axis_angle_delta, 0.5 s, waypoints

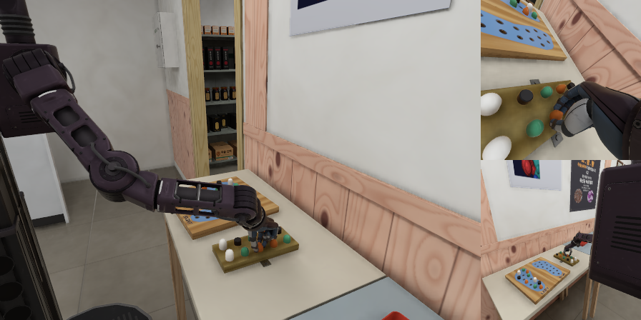R 471 -466 33, 0 0 -100, 92 39 0, 14, tips 13 25 104, 20 52 105, 5 52 105, -8 34 53, -18 33 48. Camera 100 -945 491, 52 79 -33, 83 -55 -2

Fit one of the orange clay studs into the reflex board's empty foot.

position: -0.1 0.5 3.9; gripper: 0.0; thumb: 0.1 1.8 -0.6; index: -0.1 -0.7 -0.3; middle: -0.1 -0.9 -0.4; ring: 0.0 0.0 -0.4; little: 0.0 0.0 -0.3
